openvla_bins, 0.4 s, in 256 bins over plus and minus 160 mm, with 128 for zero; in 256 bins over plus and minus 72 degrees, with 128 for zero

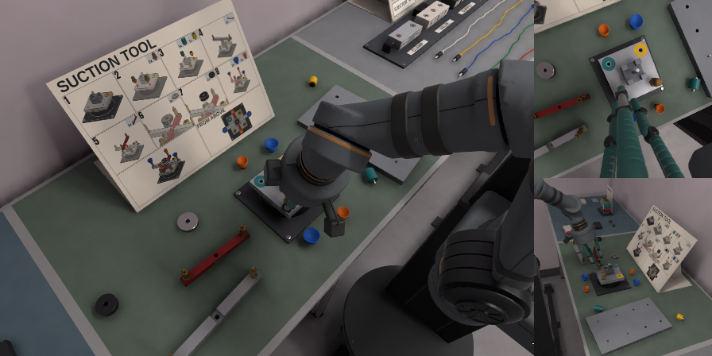R 46 37 687, -13 28 95, 44 -84 31, 30. Camera 675, 0 -58 -82

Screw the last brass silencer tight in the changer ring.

127 125 128 112 110 68 60
